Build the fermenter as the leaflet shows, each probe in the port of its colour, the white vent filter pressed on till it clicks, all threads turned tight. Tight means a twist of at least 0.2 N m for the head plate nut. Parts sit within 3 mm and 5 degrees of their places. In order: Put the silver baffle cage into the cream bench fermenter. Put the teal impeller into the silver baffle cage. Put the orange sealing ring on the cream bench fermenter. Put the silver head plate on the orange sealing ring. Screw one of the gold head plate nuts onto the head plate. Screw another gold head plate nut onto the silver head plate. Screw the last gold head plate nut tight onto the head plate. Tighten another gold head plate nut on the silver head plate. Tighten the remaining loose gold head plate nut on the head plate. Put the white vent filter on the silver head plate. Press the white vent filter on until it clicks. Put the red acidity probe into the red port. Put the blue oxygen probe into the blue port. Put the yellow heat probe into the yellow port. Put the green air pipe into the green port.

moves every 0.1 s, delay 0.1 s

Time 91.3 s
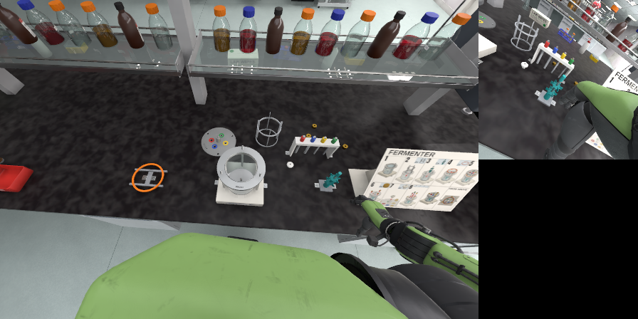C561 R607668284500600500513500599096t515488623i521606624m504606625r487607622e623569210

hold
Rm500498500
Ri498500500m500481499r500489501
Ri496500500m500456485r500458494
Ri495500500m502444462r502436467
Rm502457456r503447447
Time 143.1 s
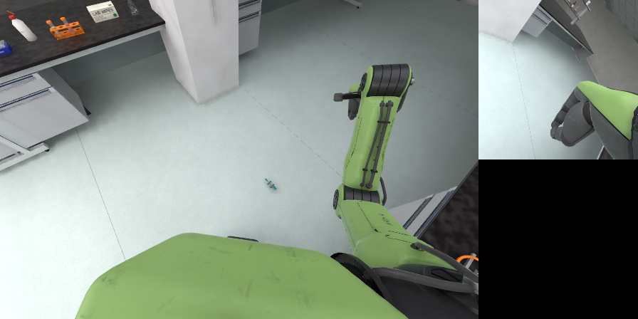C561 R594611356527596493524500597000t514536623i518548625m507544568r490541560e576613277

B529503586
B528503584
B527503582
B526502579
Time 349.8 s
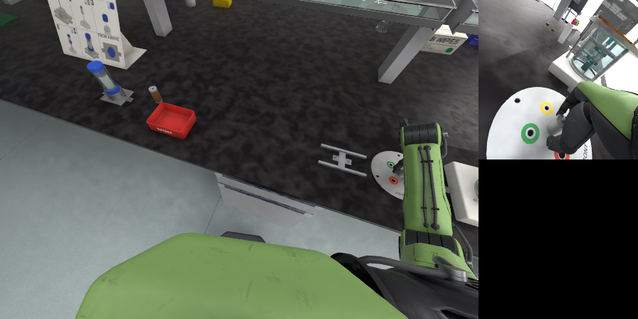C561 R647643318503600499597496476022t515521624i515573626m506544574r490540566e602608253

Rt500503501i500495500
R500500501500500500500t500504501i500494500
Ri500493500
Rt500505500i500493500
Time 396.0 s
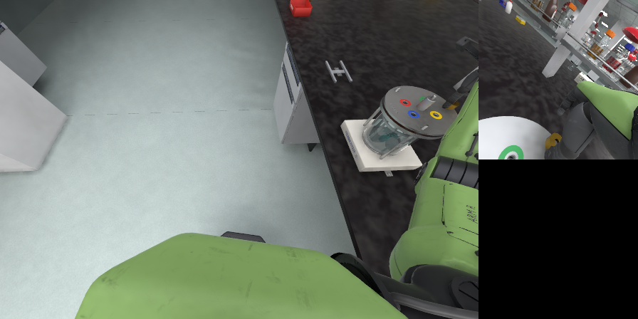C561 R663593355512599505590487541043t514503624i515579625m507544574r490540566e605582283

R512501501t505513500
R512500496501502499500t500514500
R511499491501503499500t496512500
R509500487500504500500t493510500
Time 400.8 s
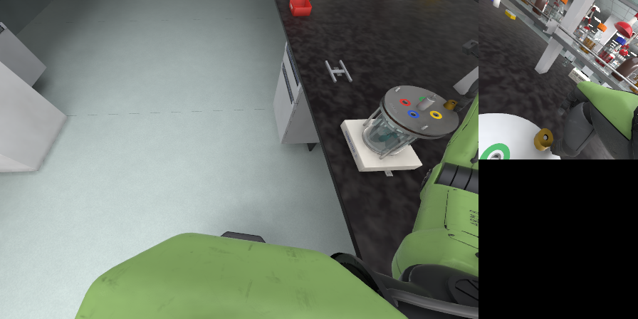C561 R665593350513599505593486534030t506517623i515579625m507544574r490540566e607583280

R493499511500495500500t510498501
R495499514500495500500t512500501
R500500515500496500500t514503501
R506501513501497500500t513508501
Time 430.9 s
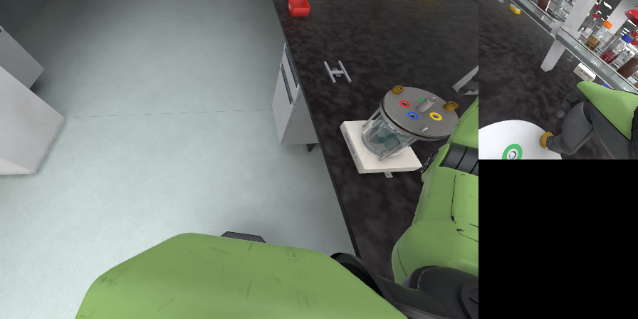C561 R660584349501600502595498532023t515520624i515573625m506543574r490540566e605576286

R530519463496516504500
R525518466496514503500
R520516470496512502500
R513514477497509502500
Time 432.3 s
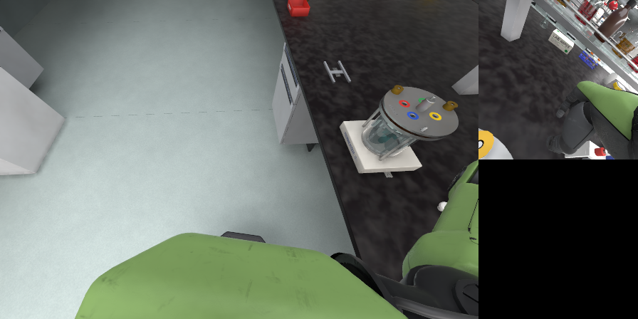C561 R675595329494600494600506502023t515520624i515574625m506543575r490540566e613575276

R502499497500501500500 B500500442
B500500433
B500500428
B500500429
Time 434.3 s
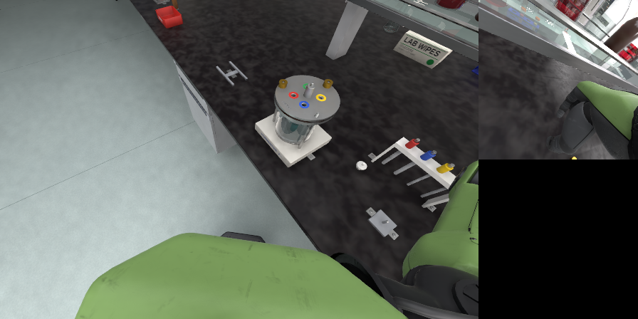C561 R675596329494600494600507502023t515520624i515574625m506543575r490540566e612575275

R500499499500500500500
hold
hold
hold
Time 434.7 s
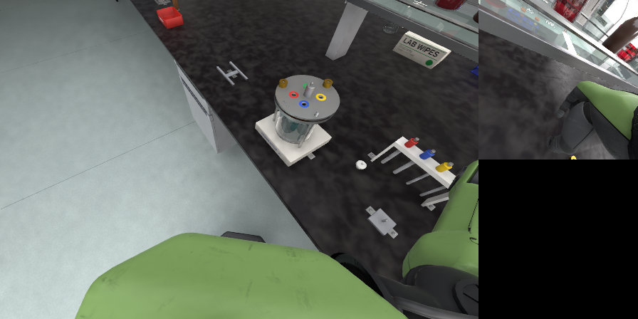C561 R675595329494600494600507502023t515520624i515574625m506543575r490540566e612575276

hold
hold
hold
R502505496499502501500
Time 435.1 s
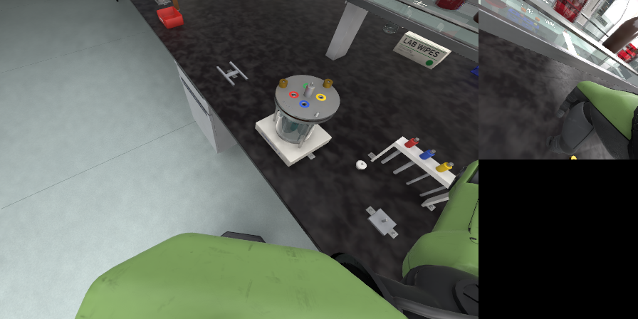C561 R675595329494600494600506502023t515520624i515574625m506543575r490540566e613575277

R503510490498505501500
R505517483497508501500
R506522478496511502500
R508528473495514503500
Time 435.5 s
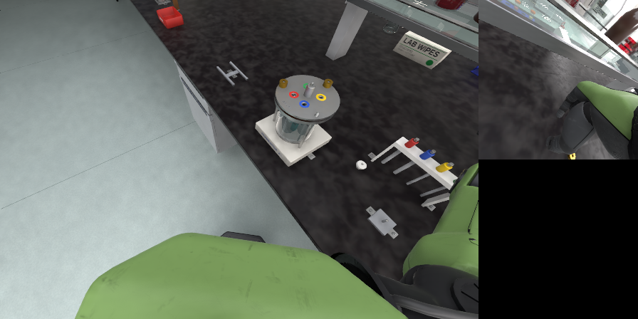C561 R676599326492599493600508496023t515520624i515574625m506543575r490540566e613576275

R508531469494515503500
R508533465494516502500
R507533464493516502500
R506533463493517502500
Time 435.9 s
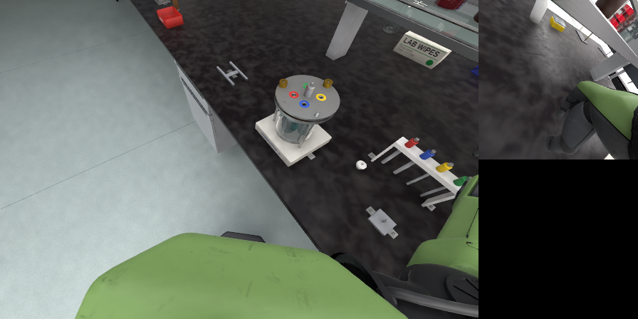C561 R679611313486598487596510475023t515520624i515574625m506543575r490540566e614579270

R506531461493517501500
R507528458492516500500
R507524457492515500500
R508517459493512499500
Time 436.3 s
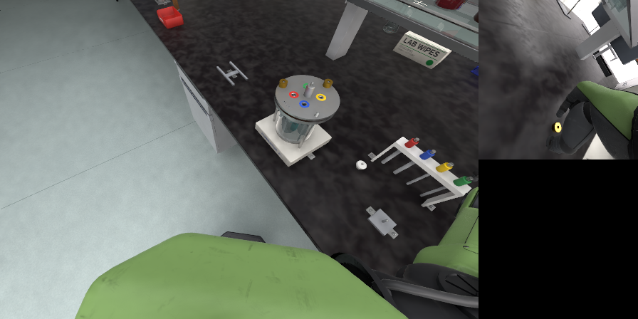C561 R681624297481596482587508452023t515520624i515574625m506543575r490540566e616581266

R508510463493510498500
R507504470495507498500
R506501478496505498500
R504499488
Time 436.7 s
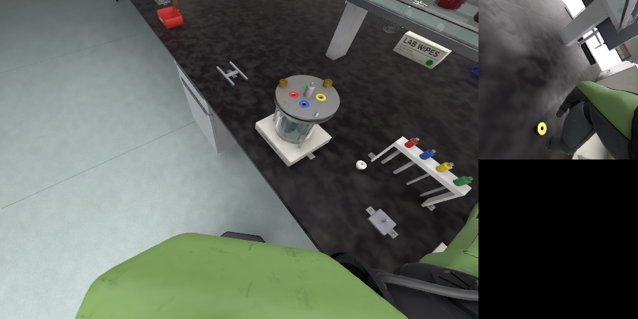C561 R685629282479595476579502439023t515520624i515574625m506543575r490540566e617582261

hold
R499499500
hold
R499501500
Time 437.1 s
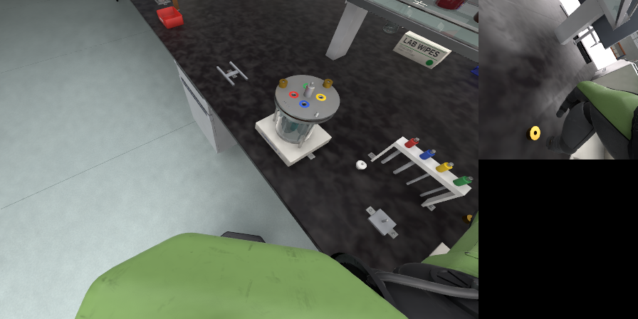C561 R686629279480595475578500437023t515520624i515574625m506543575r490540566e618582259

R498509499500501500500
R497519498
R497525499
R497525499500499501500
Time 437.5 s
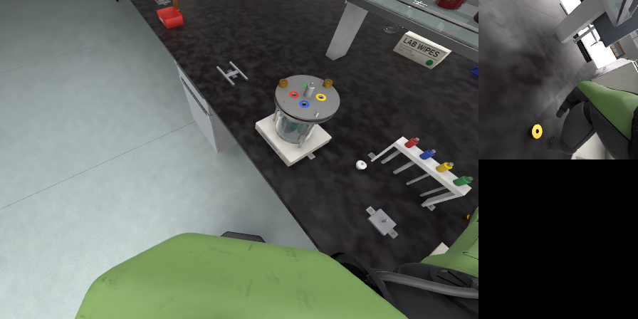C561 R685632278479594475577500437023t515520624i515574625m506543575r490540566e617583260

R498523499500497500500
R499521500500496500500
R500518501500496500500
R500514500500497500500
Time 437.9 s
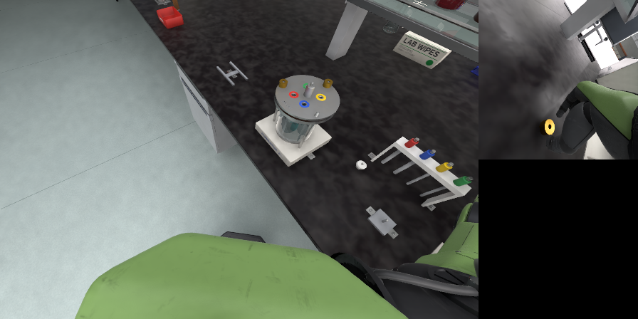C561 R684642278480594474579500439023t515520624i515574625m506543575r490540566e616586261

R500508500
hold
hold
hold
hold
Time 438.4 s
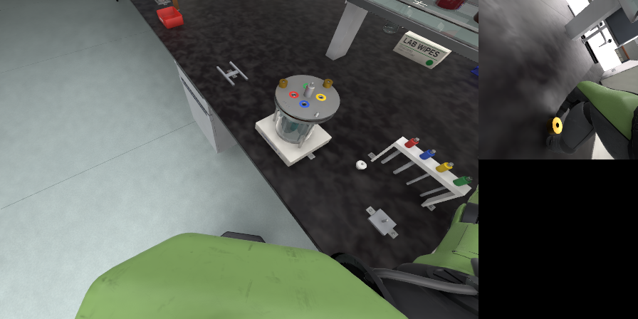C561 R684646278480594473581500441023t515520624i515574625m506543575r490540566e615587261

R500499501
hold
R500499501500500500500
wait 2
R500500500
Rt500505500i500496500
hold
Ri500496500
Rt500504500i500496500
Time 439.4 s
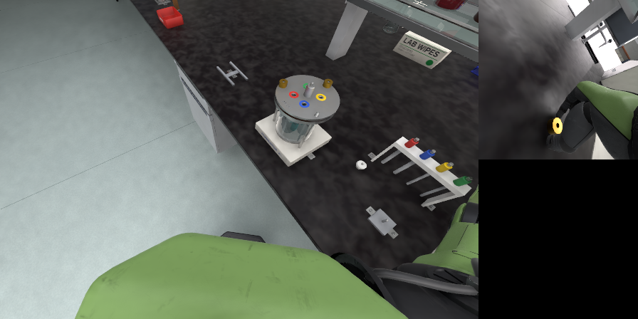C561 R685646278480594473581500441019t515523624i515571625m506543575r490540566e615587261

Rt500503500i500496500
Rt500503500i500496500
Rt500503500i500496500
Rt500504500i500496500
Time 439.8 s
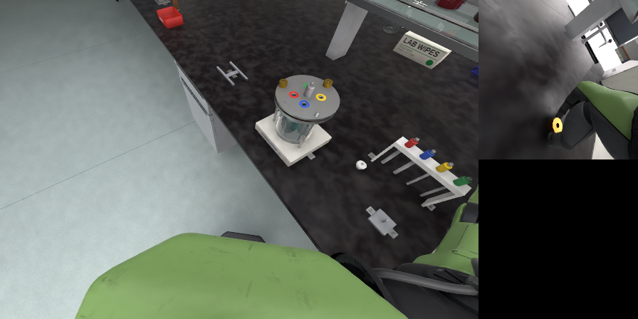C561 R685646278480594473581500441013t515527624i515567625m506543575r490540566e615587261

Rt500502499i500498499
Rt500506498i500493498m500500498r500500498
Rt501511497i502489497m500500497r500500497
Rt501512497i502488497
Rm500500497r500500497
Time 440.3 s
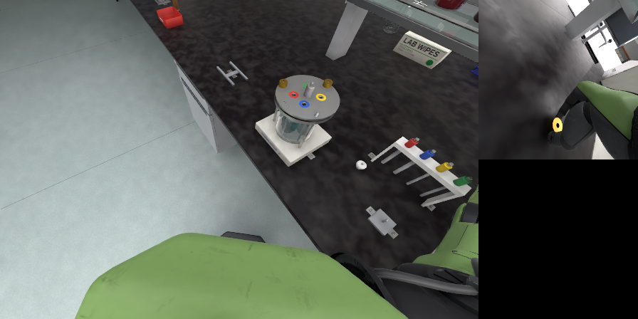C561 R685646278480594473581500441011t515528624i515565625m506544573r490540565e615587261

Rt501512497m500500497r500500497
R500497500m500500497
R501491501500501500500m500500497r500500497
R501484501500503499500
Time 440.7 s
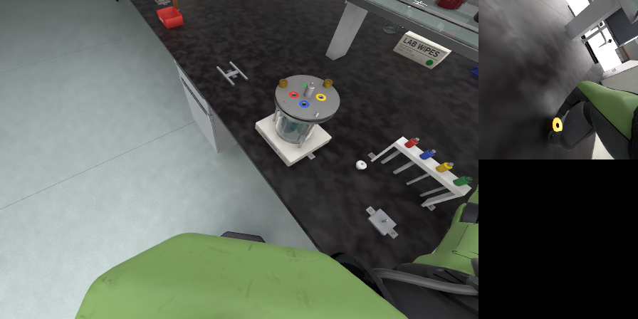C561 R684646278480594473581500441011t516529624i516565625m506544569r490540561e615587261

R501478500500504499500m500500497r500501497
R500476499500504500500
R500476499500504501500m500500497r500501498
R499483500
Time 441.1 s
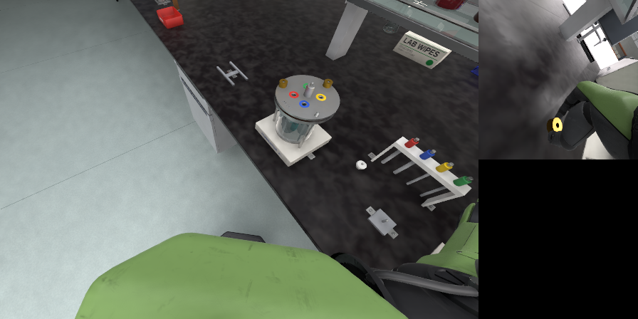C561 R685638278480595474578500438011t516529624i516565625m507544566r490541558e616585260

R499491500500501500500m500501498r500501498
hold
hold
hold
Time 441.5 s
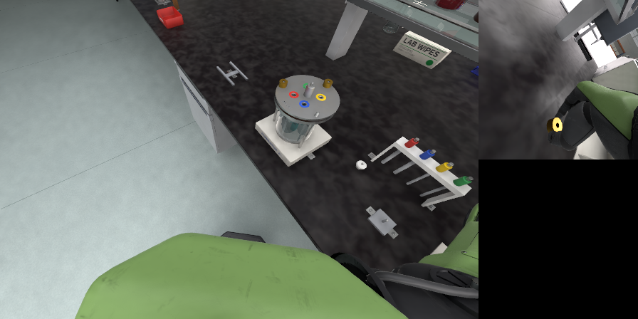C561 R685634278479594475577500436011t516529624i516565625m507545564r490542556e617583260

hold
hold
R500500499
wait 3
R499498500
R499494500e500495500
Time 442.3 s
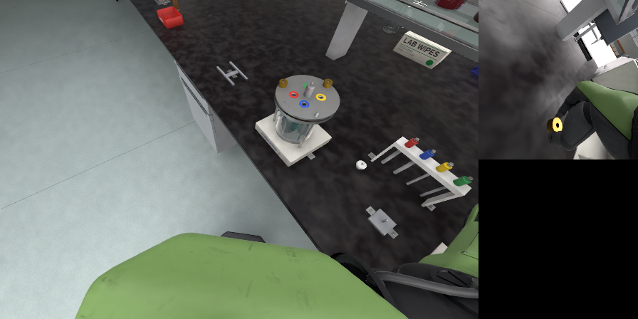C561 R685634278479594475577500436011t516529624i516565625m507545564r490542556e617583260

R499488500e500488500
R499482500e500482500
R499477499e500479500
R499472499e501476499
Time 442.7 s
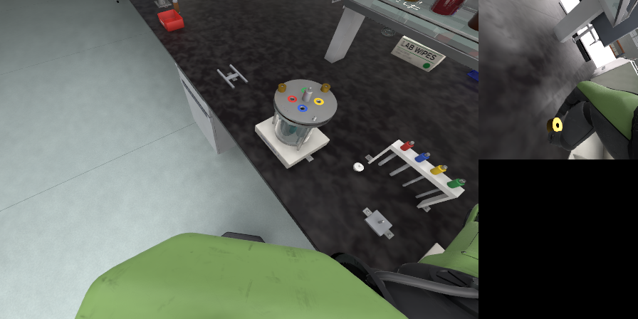C561 R685634278479594475577500436011t516529624i516565625m507545564r490542556e617584260

R500471500e501475499
R500473500e501476500
R499475500500500500500e500477500
R499477500e500477500
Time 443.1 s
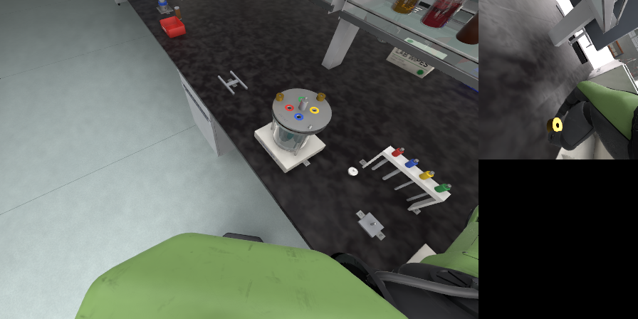C561 R685632278479594475577500436011t516529624i516565625m507545564r490542556e617584260

R499477500e500477500
R500478500e500477500
R500477500e500477500
R500476500e500477500
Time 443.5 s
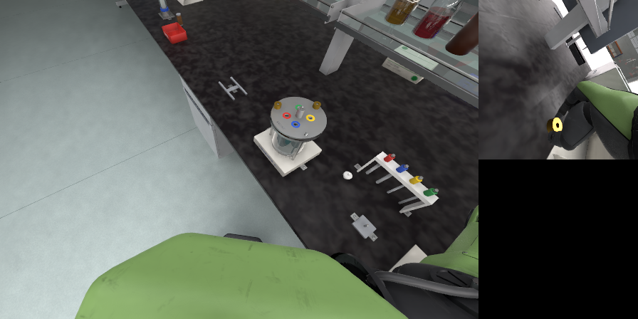C561 R685632278479594475577500436011t516529624i516565625m507545564r490542556e617584260

R499476500e500478500
R499478500e500478500
R499478500e500478500
R500478500e500477500
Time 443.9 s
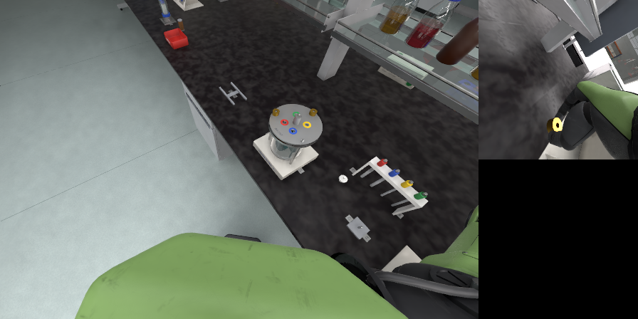C561 R685632278479594474577500436011t516529624i516565625m507545564r490542556e617584260

R500477500e500477500
R500479500e500478500
R499484500e499480501
R499490500e499487501
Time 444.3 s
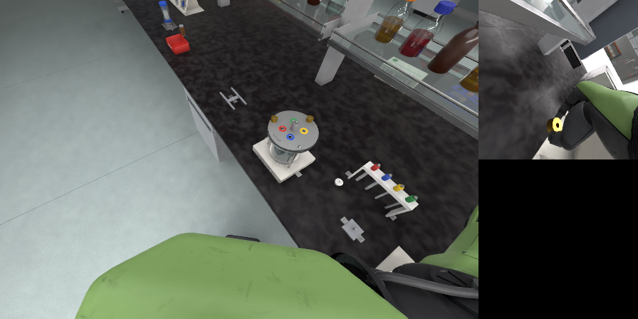C561 R685633278479594475577500436011t516529624i516565625m507545564r490542556e617584260

hold
hold
hold
hold
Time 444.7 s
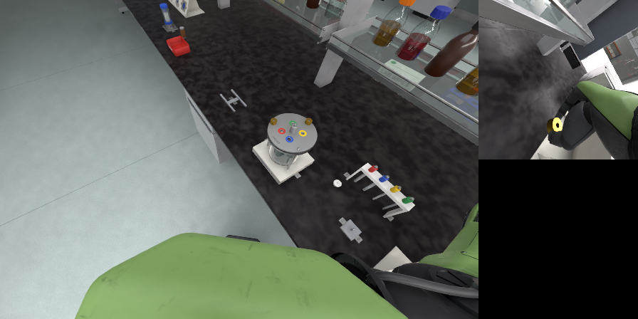C561 R685634278479594475577500436011t516529624i516565625m507545564r490542556e617583260

hold
B497500502
B487500509
B472499521
R499499497 B457498536
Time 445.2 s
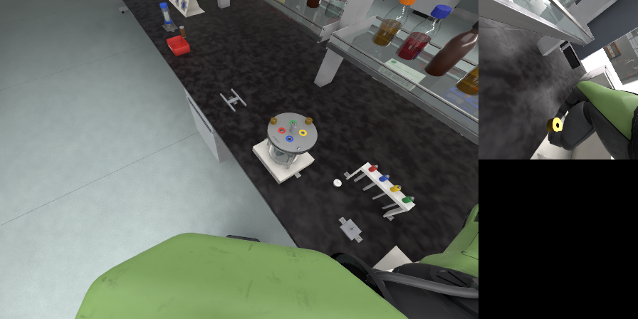C561 R685634278479594474577500436011t516529624i516565625m507545564r490542556e617583259

B446497546
R497497498 B442497546
B445497543
R501500501 B455498536
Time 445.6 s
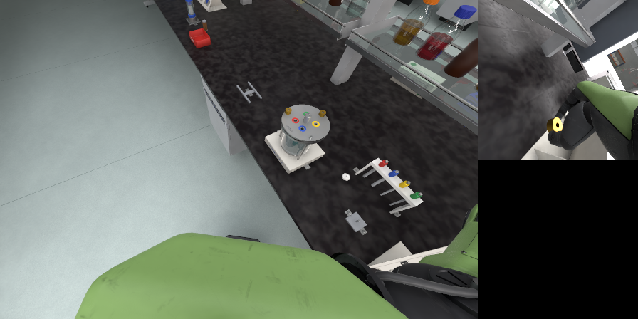C561 R685633278479594475577500436011t516529624i516565625m507545564r490542556e617583260

B469498525
B485499513
R501501502 B497499512
B501499523
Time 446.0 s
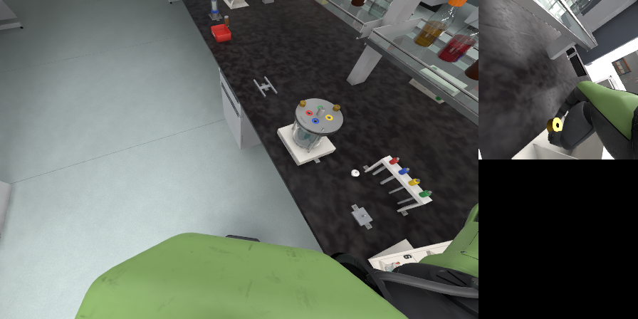C561 R685633279479594475577500436011t516529624i516565625m507545564r490542556e617583261

R500500503 B501499541
B500499556
R497498501 B500499565
B500499569
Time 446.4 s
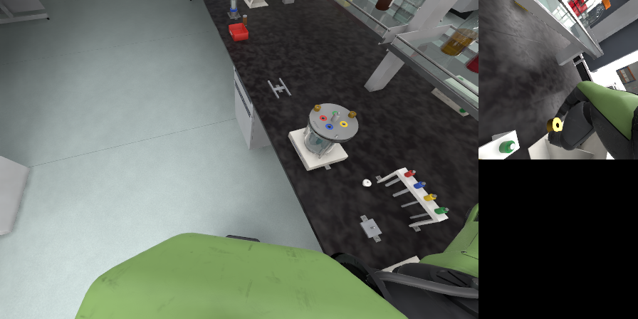C561 R685634279479594475577500436011t516529624i516565625m507545564r490542556e617583260

B500499567
B500499559
B500499545
B500499527
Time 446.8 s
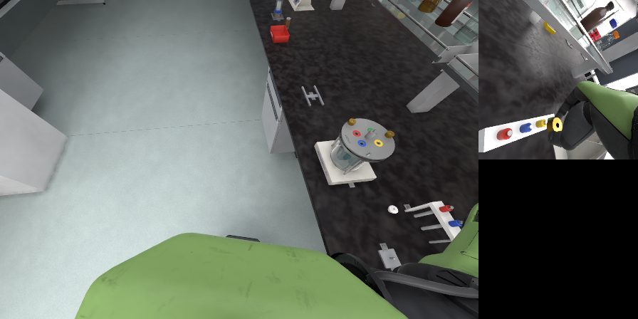C561 R684634278479594474577500436011t516529624i516565625m507545564r490542556e617583260

R501499498
R502500497t502512497m500501499r500501500
R502500498
hold
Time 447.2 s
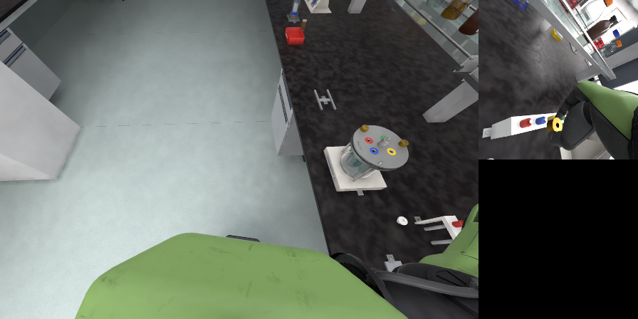C561 R685634278479594474577500436011t516529624i516565625m507545563r490542556e617583260

hold
hold
R497499506500497500500 B500500500
R493500513500493500500
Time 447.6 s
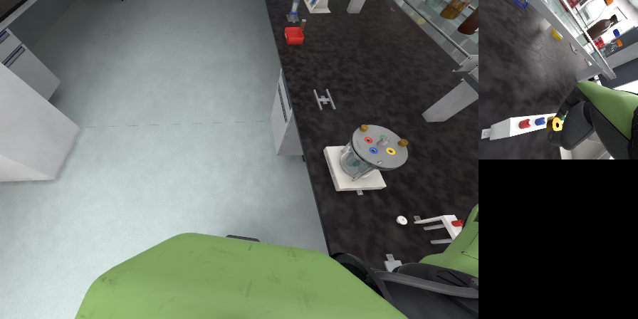C561 R685634278479594475577500436011t517529624i516565625m507546563r490543556e617583260

R488500521499489500500
R485499526499486500500
R481498530499483500500
R478498531499481500500
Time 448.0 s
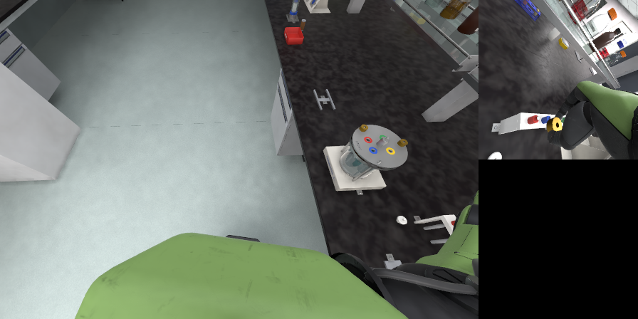C561 R681634286483594471585499447011t517529624i516565625m507546563r490543556e615587260

R477498531500481501500
R476498529500481501500
R475498528500481500500
R473498527500481500500
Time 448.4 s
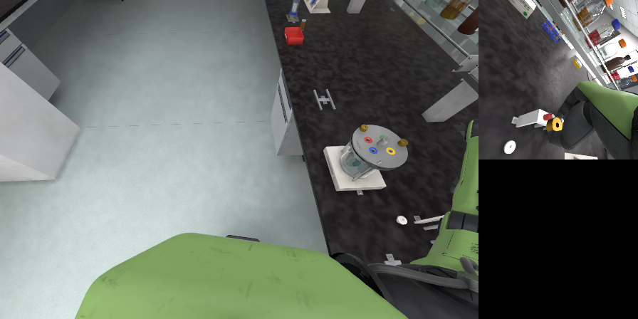C561 R672633298491594467596499472011t517529624i516565625m507546563r490543556e612593258

R473497525500481500500
R473497524500481501500
R472497523500481500500
R471496522500481500500
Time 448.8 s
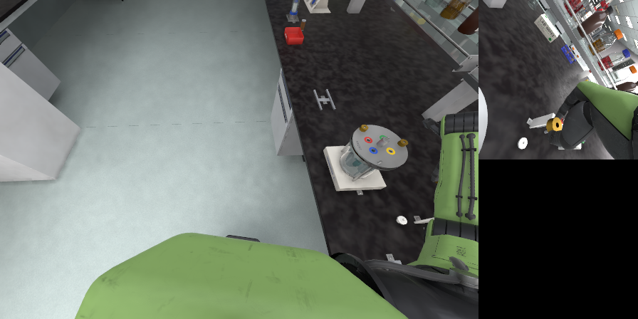C561 R662632308500594466600499499011t517529624i516565625m507546563r490543556e609599256

R470497520500481500500
R470497519500481500500
R469497519500481500500
R469497518500481500500
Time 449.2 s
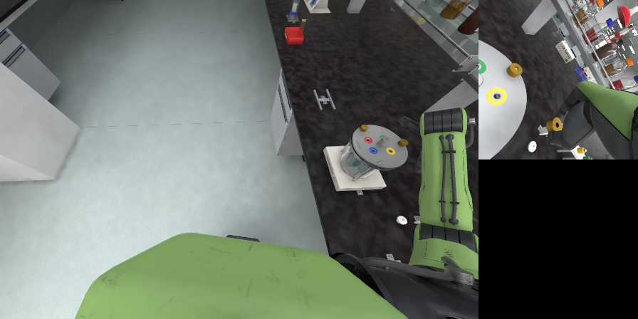C561 R650631316510594467597499526011t517529624i516565625m507546563r490543556e606603255

R468498517500481500500
R468499516500481500500t500511497i501488497
R469499514500482500500
R471501512500484500500
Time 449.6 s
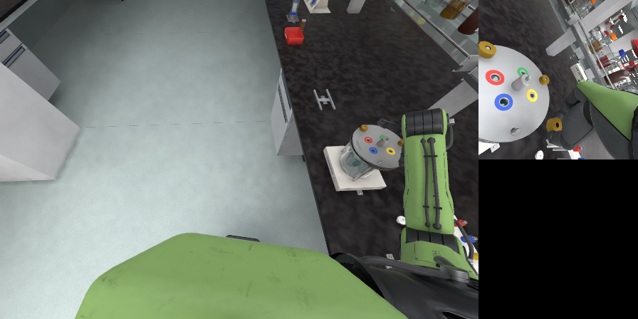C561 R638630322519594471586499551011t517529624i516565625m507546563r490543556e602608254

R476502510500487501500
R482502508500491501500
R490501504500495501500
hold
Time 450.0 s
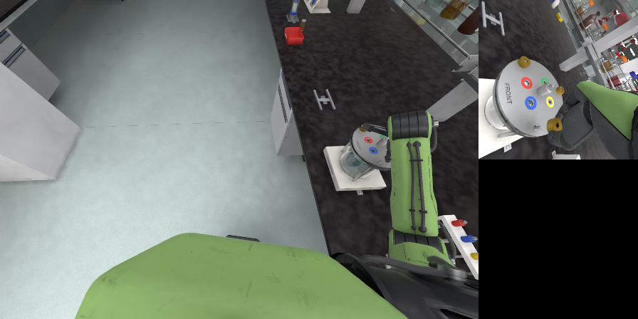C561 R629630327523594475574499567011t516529624i515565625m507546563r490543556e598612254

R499500500
hold
R500501500
R500507501501500500500
R500514500
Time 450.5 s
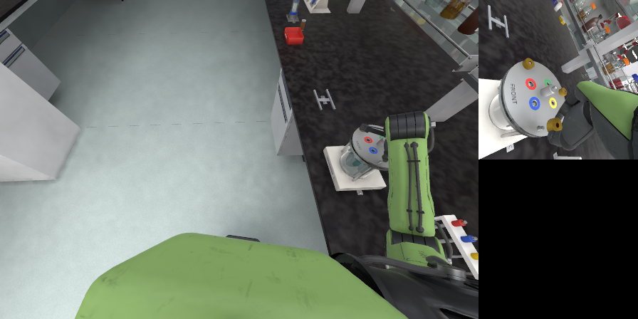C561 R627630327524594475573499568011t516529624i515565625m507546563r490543556e597612254

R500516500501499500500
R500513500501498500500
R500511500501498500500t499511497i502488496
R500510500
